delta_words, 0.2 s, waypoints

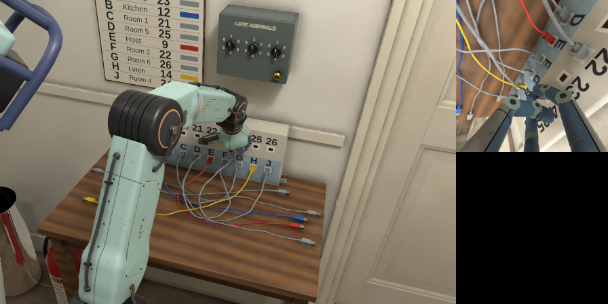R 66 700 1016, 15 87 47, 22 -49 84, 15, tips 0 25 111, 9 5 147, -10 5 148. Base. Camera 843, 3 57 82, 100 -6 0

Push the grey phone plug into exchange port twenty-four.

R right 3 away 3 tipaway 0 close 15t500500499i488497494m512499494 B500500500
